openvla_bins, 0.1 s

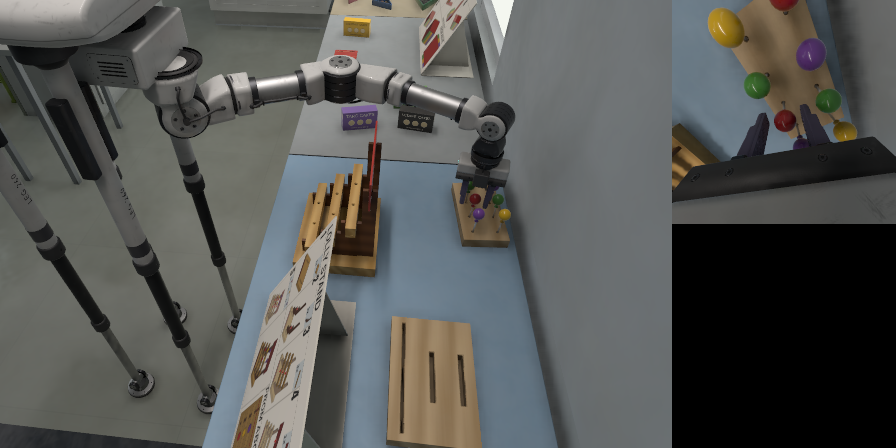R 336 -58 1136, 1 70 71, 95 21 -22, 44. Base. Camera 856, -1 -70 -71

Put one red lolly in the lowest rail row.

128 128 128 128 128 128 10 128 128 128
